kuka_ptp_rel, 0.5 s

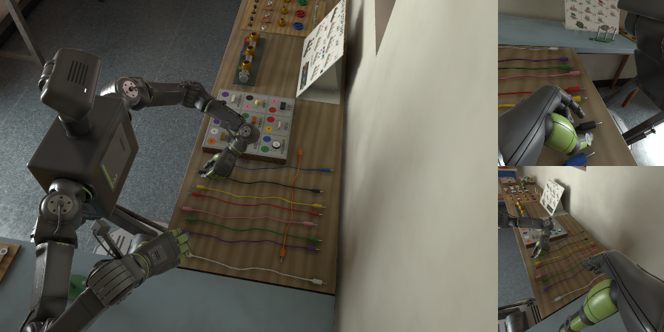R joints 72 74 -25 106 -52 97 -163, 323 -279 378, -31 39 -87, 77 64 1, 96, tips 15 -12 123, 21 106 124, 4 106 125, -13 107 122, -28 104 102. L joints 39 46 -49 91 112 -98 -37, 305 188 21, -71 0 -71, 0 100 1, 14, tips 15 -26 124, 15 -67 125, 6 -44 74, -10 -40 66, -21 -39 60. Torso joints 396. Base. Camera 578 -639 1247, -8 58 -81, 99 16 2

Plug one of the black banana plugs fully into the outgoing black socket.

R: PTP_REL {A1 0.39, A2 -0.35, A3 -0.09, A4 -0.24, A5 -0.15, A6 0.30, A7 0.24}
L: PTP_REL {A1 -0.42, A2 0.59, A3 -1.82, A4 0.09, A5 0.00, A6 1.90, A7 -0.91}
L: GRIP(7.8)
L: SET_thumb({thumb_x 0.0, thumb_y -6.0, thumb_z -1.0})
L: SET_index({index_x 0.5, index_y 4.9, index_z -1.2})
L: SET_middle({middle_x 0.0, middle_y 0.0, middle_z -1.0})
L: SET_ring({ring_x 0.0, ring_y 0.0, ring_z -1.0})
L: SET_little({little_x 0.5, little_y 0.0, little_z -1.2})
SET_torso({t1 -1.3})
